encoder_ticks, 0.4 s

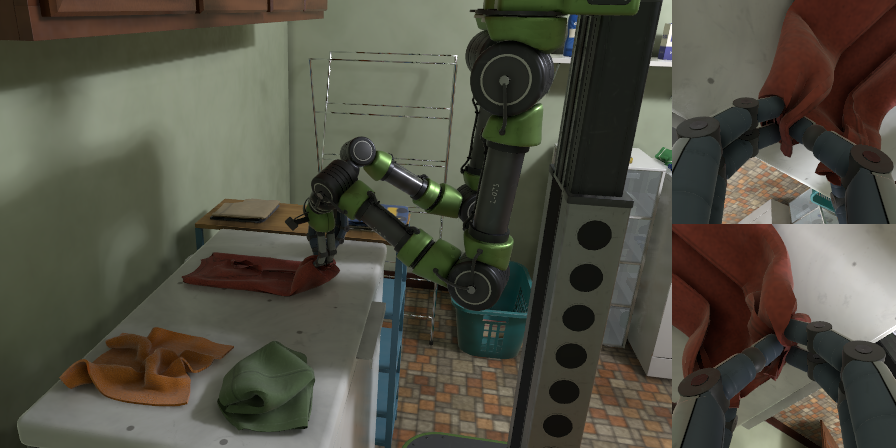R joints -17 -4 125 25 -81 155, 445 -48 944, 3 12 -99, -66 -74 -11, 0, tips 0 -9 146, 12 7 147, -12 7 147. L joints -16 -3 124 28 -82 151, 448 48 943, 2 -12 -99, 62 -78 11, 0, tips 0 8 143, 12 -8 145, -12 -7 145. Torso joints 649. Base. Camera 184 1230 1496, 18 -92 -36, -98 -19 2
1859,2004,3469,2334,1122,3807,0,0,-9,146,12,7,147,-12,7,147,1868,2012,3458,2361,1110,3771,0,0,8,143,12,-8,145,-12,-7,145,649,0,0,2048

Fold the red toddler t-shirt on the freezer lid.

1864,2036,3465,2331,1097,3810,0,0,7,137,12,-6,141,-12,-6,141,1874,2044,3453,2363,1086,3777,0,0,0,139,12,-1,142,-12,0,142,649,0,0,2048
